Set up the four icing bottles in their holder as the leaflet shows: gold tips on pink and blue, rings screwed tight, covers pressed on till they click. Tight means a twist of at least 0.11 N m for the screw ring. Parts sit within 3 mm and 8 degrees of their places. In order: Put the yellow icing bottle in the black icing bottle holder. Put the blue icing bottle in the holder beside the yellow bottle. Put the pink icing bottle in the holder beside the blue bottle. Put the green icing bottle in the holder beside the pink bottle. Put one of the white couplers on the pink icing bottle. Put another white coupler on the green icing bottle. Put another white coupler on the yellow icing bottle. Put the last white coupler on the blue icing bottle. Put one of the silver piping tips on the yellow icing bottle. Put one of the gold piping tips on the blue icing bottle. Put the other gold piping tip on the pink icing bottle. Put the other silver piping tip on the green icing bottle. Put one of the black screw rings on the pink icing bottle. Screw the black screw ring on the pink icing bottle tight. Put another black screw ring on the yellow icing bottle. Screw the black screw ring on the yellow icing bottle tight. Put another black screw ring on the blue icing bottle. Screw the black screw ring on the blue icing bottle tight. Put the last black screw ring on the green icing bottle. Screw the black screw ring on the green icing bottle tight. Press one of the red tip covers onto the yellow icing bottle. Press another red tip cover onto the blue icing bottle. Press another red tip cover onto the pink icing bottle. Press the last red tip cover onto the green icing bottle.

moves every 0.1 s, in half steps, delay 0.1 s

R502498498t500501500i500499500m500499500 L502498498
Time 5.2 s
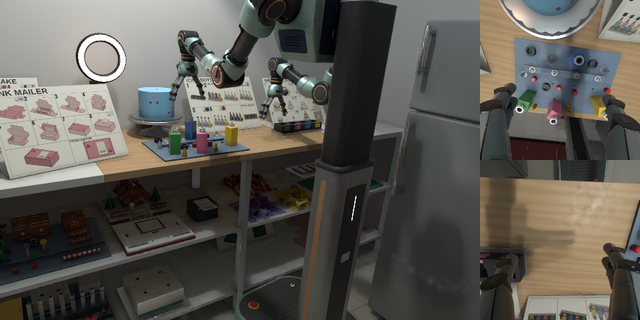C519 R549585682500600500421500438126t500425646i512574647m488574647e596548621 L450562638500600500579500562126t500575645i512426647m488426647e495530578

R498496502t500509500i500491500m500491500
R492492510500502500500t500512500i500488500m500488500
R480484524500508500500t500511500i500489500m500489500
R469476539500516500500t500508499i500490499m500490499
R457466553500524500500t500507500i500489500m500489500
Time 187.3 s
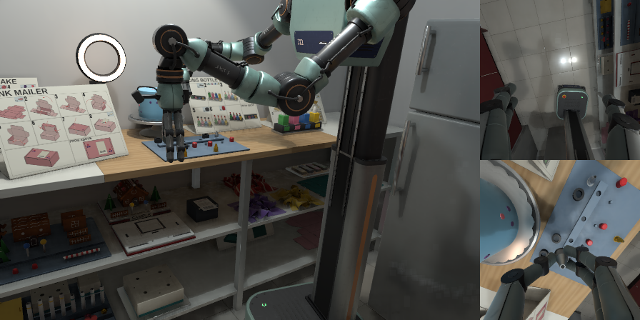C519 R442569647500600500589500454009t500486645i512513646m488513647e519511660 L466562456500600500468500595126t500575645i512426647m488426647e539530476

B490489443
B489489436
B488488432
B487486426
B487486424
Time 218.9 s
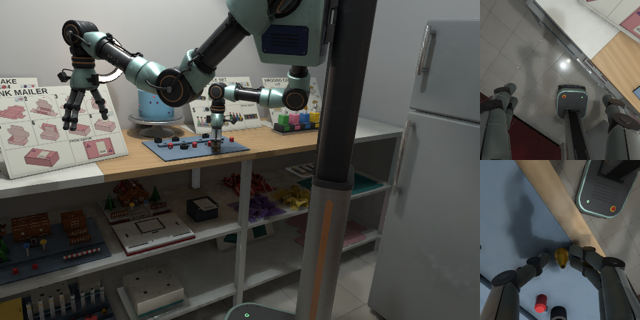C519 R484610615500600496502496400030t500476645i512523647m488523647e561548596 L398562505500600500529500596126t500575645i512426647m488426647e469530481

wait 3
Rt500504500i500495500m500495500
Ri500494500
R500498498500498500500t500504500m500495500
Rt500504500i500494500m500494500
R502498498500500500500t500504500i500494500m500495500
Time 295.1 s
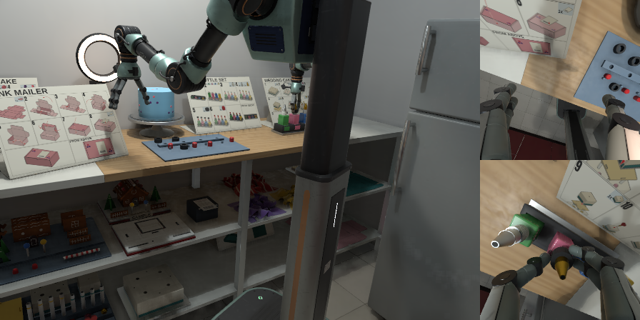C519 R581586729503600502538497593028t500478645i512521647m488526647e602512652 L406562580500600500560500580126t500575645i512426647m488426647e464530532

R499498496500526500500t500501500i500498500m500499500
R499498496500552500500t500507497i500491497m500493498
R502496498500582500500t500511495i500487496m500489497
R502496498500604500500t500513495m500488497
R500496498500612500500t500515494i500488496m500487497
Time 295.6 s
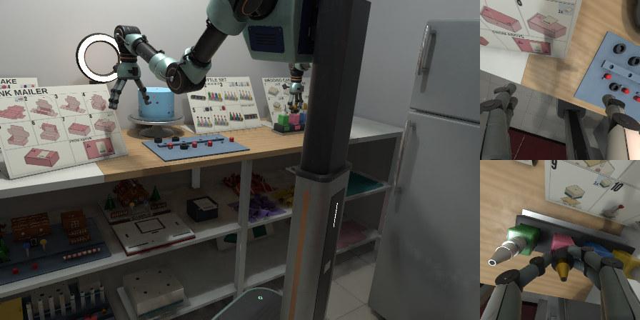C519 R581586729503600501569497573024t500481645i512520646m488525646e600512653 L406562580500600500560500580126t500575645i512426647m488426647e464530532

R500496498500612500500t500517493i500486495m500486496
R500496498500614500500t500519492i500484495m500484495
R499496496500610500500t500522490i500482493m500481494
R501498496500592500500t500524488i500480492m500479492
R501498496500572500500
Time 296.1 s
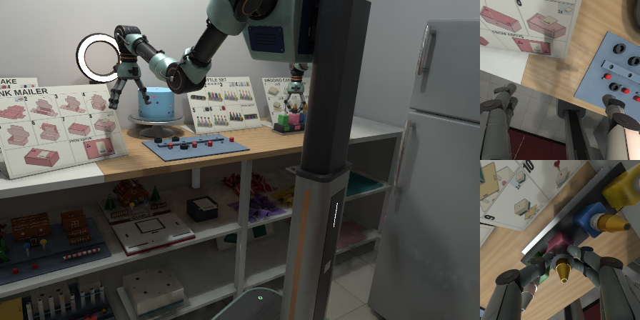C519 R581586729502600497597497477023t500482645i512519646m488524646e596511654 L406562580500600500560500580126t500575645i512426647m488426647e464530532

R499498496500546500500m500480493
R499498496500526500500
hold
hold
hold
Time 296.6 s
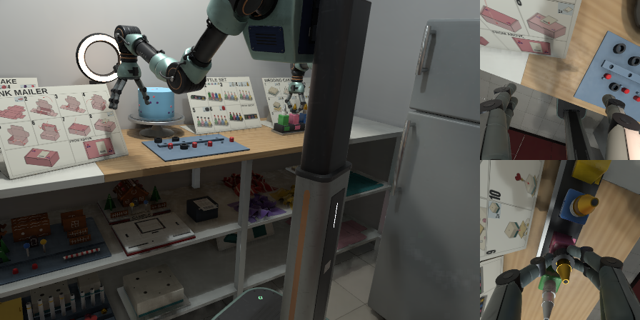C519 R581586730501600496581497441022t500482644i512519646m488524646e595511655 L406562580500600500560500580126t500575645i512426647m488426647e464530532

Rt500512495i500490497m500489497
Rt500499500i500499500m500499500
Rt500498500i500501500m500501500
Rt500498500i500502500m500503500
Rt500497500i500503500m500504500
R499494494t500492500i500508500m500507500
R499484494t500491501i500509500m500505500
R501470496i500508500m500501500
R500454492i500503500m500498500
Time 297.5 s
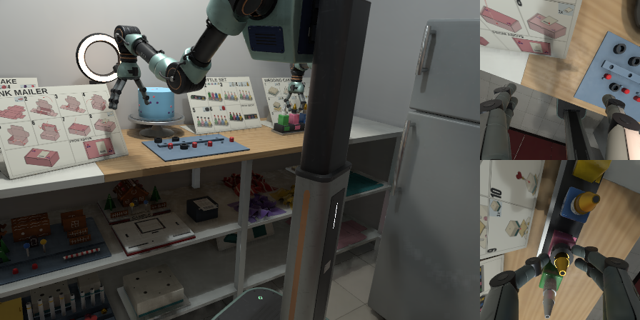C519 R581584729501600496581497442041t500472645i512528646m488532646e597510655 L406562580500600500560500580126t500575645i512426647m488426647e464530532

R497442486500498502500m500498500
R490444478500486502500t500499500
R479454467500468502500i500499500
R472466463500444502500
R471476465500424502500
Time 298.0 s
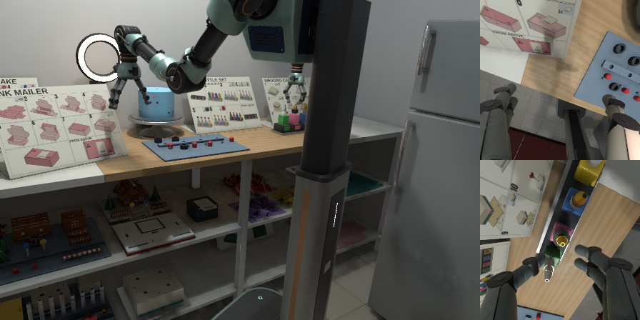C519 R578573726501600497587498451043t500470645i512530646m488530646e607506653 L406562580500600500560500580126t500575645i512426647m488426647e464530532

R467484468501414504500
R466488470501412504500
R464492472500412502500
R464494472500412502500
R462496473500410502500
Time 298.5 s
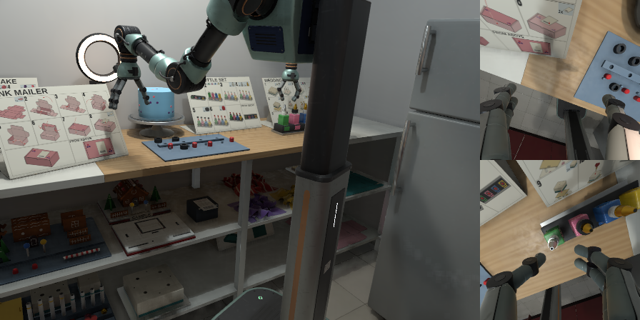C519 R569569718501600498597500526043t500470645i512530646m488530646e612503652 L406562580500600500560500580126t500575645i512426647m488426647e464530532

R462498473500410502500
R462500473500412502500
R464502470500412502500
R466504472502412502500
R466506474500418502500
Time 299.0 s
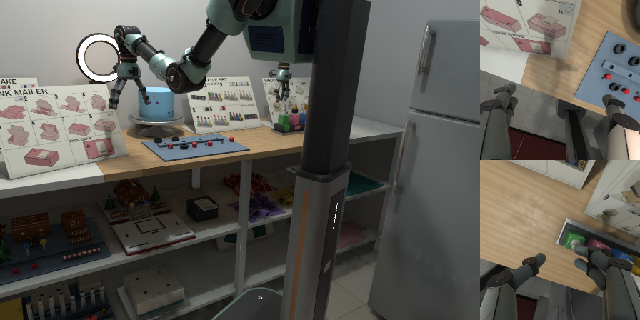C519 R558570711500600499539500592043t500470645i512530646m488530646e610508650 L406562580500600500560500580126t500575645i512426647m488426647e464530532

R473506477500430502500
R478504482500446502500
R488502488502464500500
R492500491502478500500
R497500493500488500500
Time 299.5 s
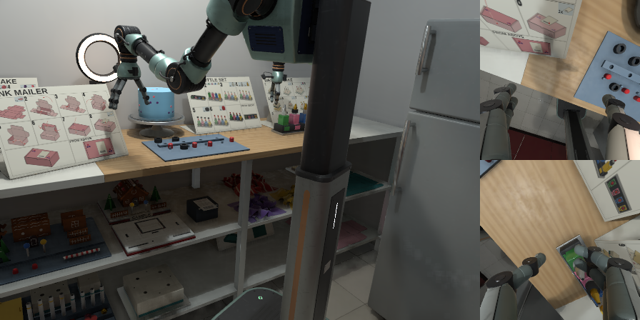C519 R552572707500600500490500599043t500470645i512530646m488530646e607512649 L406562580500600500560500580126t500575645i512426647m488426647e464530532

R499500494500494500500
hold
R501496496500498500500
hold
hold
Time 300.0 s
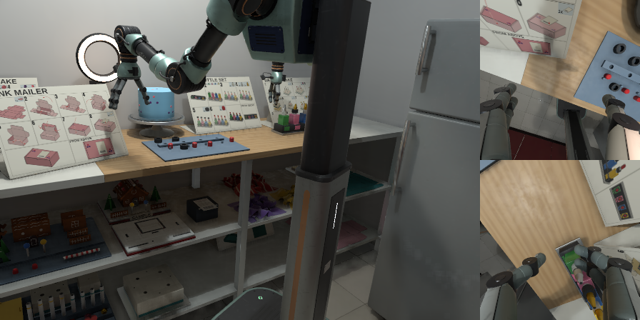C519 R551572706500600500483500599043t500470645i512530646m488530646e607513649 L406562580500600500560500580126t500575645i512426647m488426647e464530532

hold
B500503507
B499507521
B498512536
B498517548
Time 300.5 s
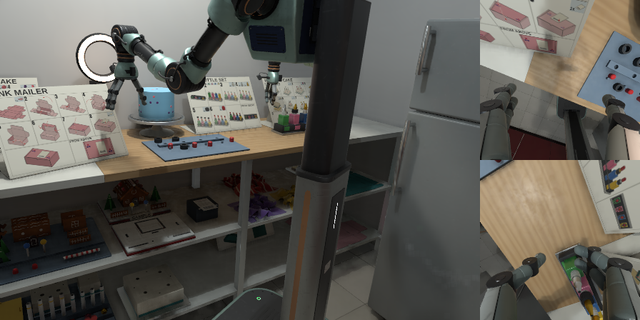C519 R540572704499600500477500597043t500470645i512530646m488530646e599513649 L402562570500600499556501583126t500575645i512426647m488426647e463530525

R496494491 B498521558
B497523567
B496524572
B496524573
B497524572
